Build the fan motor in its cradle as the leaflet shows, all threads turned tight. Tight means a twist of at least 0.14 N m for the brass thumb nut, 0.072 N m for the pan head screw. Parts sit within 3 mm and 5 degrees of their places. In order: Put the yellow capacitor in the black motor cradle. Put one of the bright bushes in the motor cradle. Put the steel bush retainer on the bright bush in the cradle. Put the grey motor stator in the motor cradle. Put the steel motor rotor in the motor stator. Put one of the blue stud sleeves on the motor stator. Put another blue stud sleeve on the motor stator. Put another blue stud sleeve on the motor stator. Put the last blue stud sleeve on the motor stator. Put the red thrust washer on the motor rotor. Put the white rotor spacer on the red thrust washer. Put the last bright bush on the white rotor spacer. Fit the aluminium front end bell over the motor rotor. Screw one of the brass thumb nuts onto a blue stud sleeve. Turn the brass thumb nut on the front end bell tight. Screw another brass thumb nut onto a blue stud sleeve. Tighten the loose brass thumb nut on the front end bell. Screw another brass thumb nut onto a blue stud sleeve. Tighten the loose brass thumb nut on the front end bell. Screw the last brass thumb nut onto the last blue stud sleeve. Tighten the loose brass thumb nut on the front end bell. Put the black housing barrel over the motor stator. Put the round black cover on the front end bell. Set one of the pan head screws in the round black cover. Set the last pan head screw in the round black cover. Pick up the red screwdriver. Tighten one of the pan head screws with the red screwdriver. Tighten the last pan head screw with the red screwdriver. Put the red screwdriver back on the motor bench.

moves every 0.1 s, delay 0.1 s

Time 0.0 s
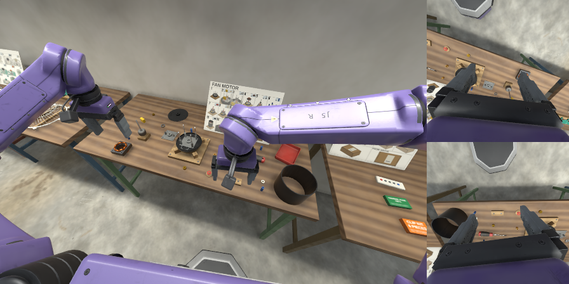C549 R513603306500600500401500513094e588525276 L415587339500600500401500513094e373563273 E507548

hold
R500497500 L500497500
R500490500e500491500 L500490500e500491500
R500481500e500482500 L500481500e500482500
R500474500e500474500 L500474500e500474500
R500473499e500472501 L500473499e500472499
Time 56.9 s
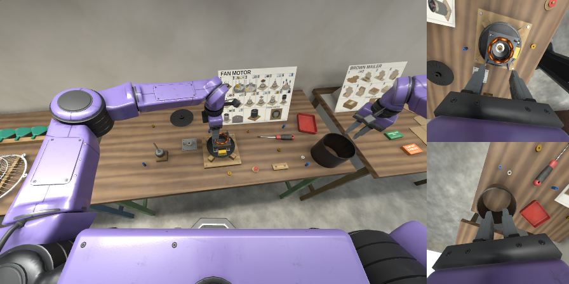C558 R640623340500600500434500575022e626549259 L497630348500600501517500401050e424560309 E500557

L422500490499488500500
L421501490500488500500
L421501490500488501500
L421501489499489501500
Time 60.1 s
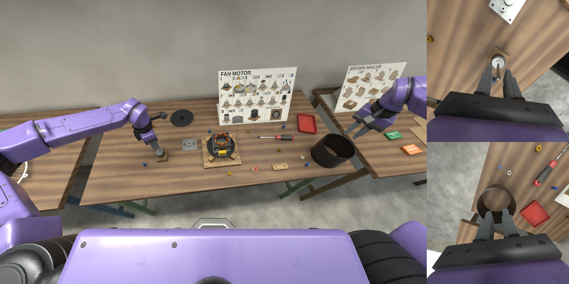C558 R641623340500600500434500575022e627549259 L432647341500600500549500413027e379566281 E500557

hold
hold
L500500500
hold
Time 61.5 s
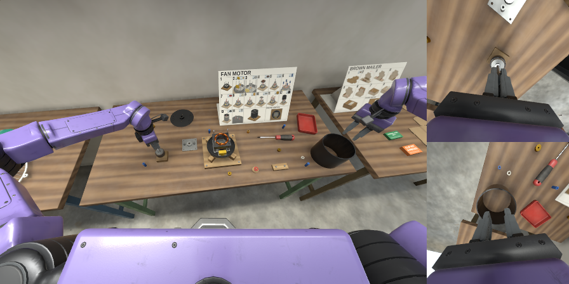C558 R640624339500600500437500577030e627549259 L432648341500600500549500413008e379566281 E500557

R477535486500533500500 L526452502
R476537486500535500500 L542459504500499500500
R475538486500535500500 L556467506
R475538486500536500500 L567473508500498500500
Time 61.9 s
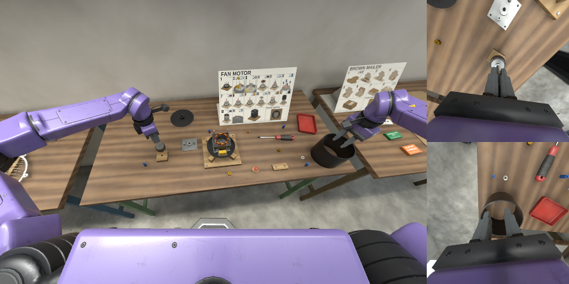C558 R633634336501600500464500593030e629553257 L438634342500600500549500413008e381561283 E500557

R475538486501536500500 L572475509
R475539485501536500500 L575476508500498500500e547492537
R476542486501534500500 L575476507
R477547487501531501500 L576476507501498500500
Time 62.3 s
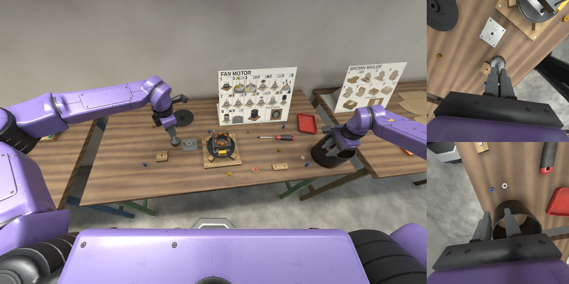C558 R626646332501600500501500600030e630557255 L458626344500600499550500414008e392557294 E500557

R482548490500525501500 L575476508501498500500
R488545493500517501500 L575476508
R493535496 L575476508500498499500
L573476507500498499500
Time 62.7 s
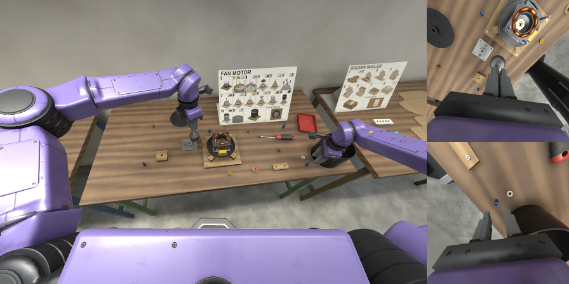C558 R620659328500600499529501596030e629560258 L481619347499600500552500415008e410553304 E500557

R498509499501502500500 L567484507
R499503499 L557497505
L541512504501499500500
L525525503
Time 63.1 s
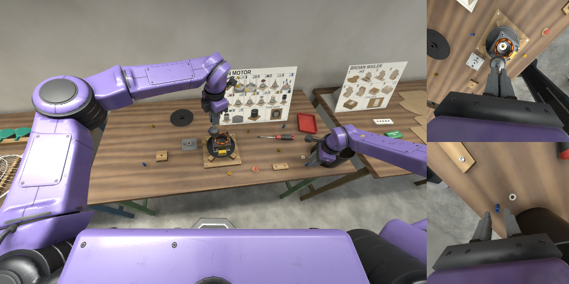C558 R619665328500600500533500594030e628561261 L502614349500600499554499416008e429552308 E500557

L511527502
L503520501
hold
L499503499
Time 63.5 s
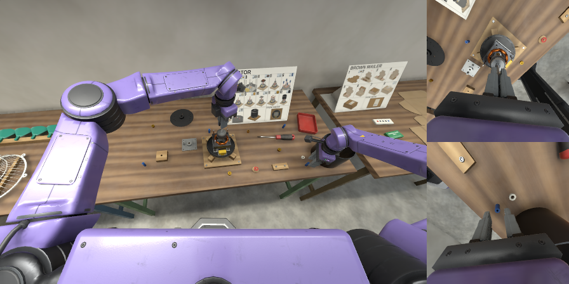C558 R619665328500600500533500594030e629561260 L509621349500600500554500416008e435556309 E500557

hold
hold
hold
hold
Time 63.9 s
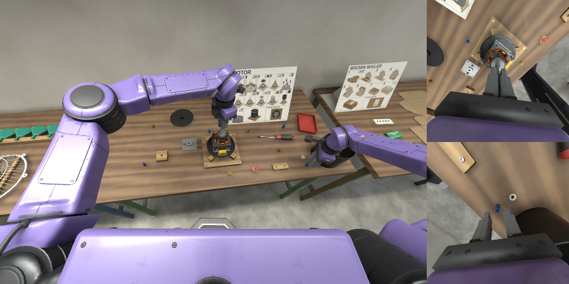C558 R619665328500600500533500594030e628561261 L509622349500600500554500416008e435557310 E500557

hold
hold
R500499499
L499498499
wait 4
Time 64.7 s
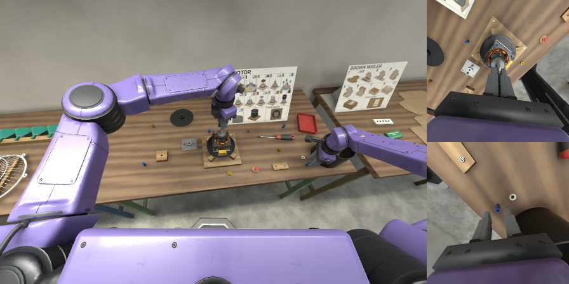C558 R619665328500600500533500594030e629561260 L508622349500600500554500416008e435557310 E500557

R498504501 L500506500
R496509501 L500512500500500499500
R496515501 L500518500
R497518501 L500518500
R498516501 L500515500
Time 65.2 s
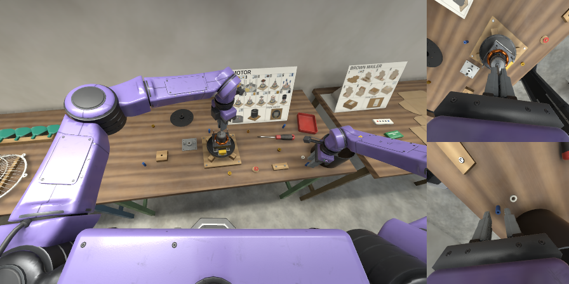C558 R618667328500600500533500594030e628561262 L508625350500600500554500416008e435558310 E500557

R499513500 L500511500
L500507499
L500506499
L500505499
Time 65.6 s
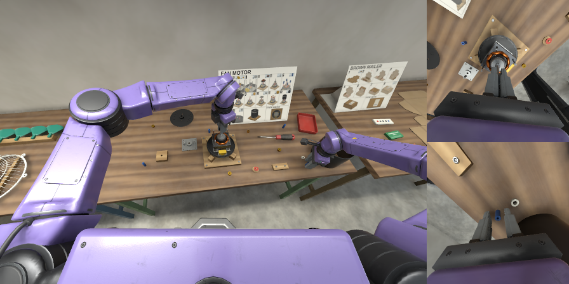C558 R618671328500600500533500594030e627562265 L508629350501600500554500416008e435561310 E500557

L500505500
L500503500
hold
hold
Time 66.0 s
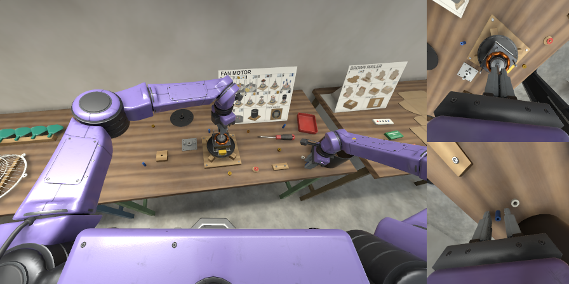C558 R618672328500600500533500594030e627562265 L508631350501600500554500416008e435562310 E500557

hold
L500502499
L500506499
L500507500
L500505500
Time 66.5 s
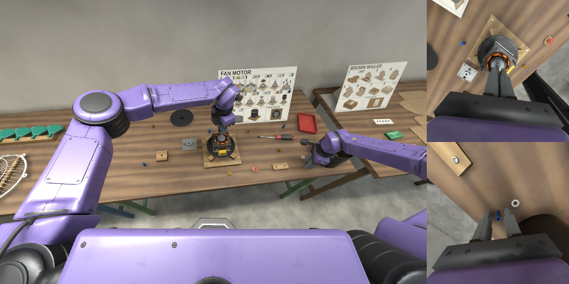C558 R618672328500600500533500594030e627562265 L509632350501600500554500416008e435562310 E500557

L499503500
hold
hold
R500500500500500499470 L500501499500500500510
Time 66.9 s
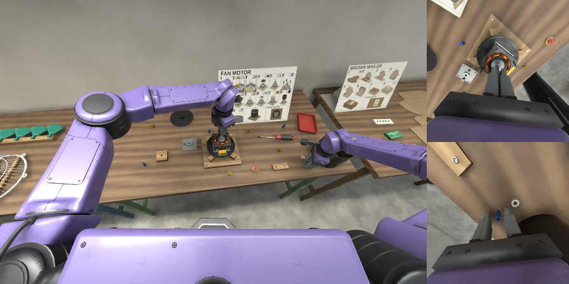C558 R618672328500600500533500594030e627562265 L509634350501600500554500416008e435563310 E500557

L500501500500500500509
hold
hold
R499493500 L500492500
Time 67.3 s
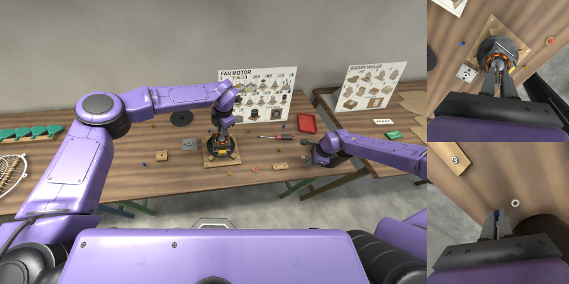C558 R618672328501600500533500594011e627562266 L509634350501600500554500416017e435563311 E500557

R498482500 L500478499
R490471501 L497465499
R478466503 L491459497
R462467505 L480468495
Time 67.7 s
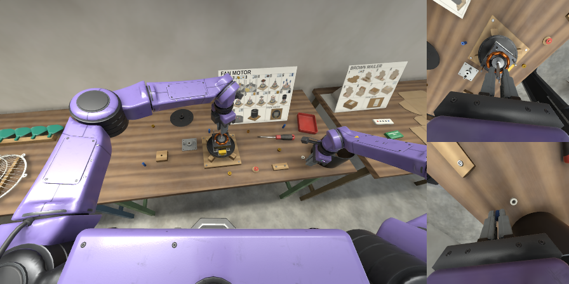C558 R616666329500600500533500594011e627561263 L508628350501600500554500416017e435561310 E500557

R449469507 L466485493
R439471509 L452505490500500500513
R433472510500501500500 L440518488
R431473510 L433525485
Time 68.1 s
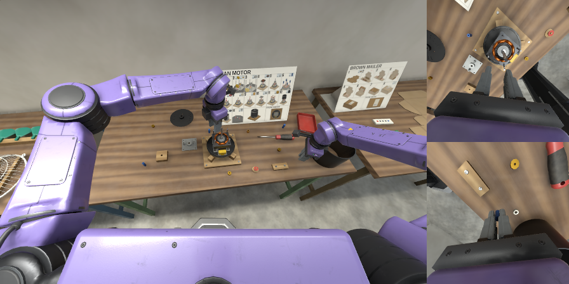C558 R601657331501600500533500594011e626556265 L498623348501600501554500416030e426556309 E500557

R430473510 L430528484
R431473509500501501500 L429529483499500501500
R431473509 L429529483e441514472
R431473509500501501500 L429529483e445513469
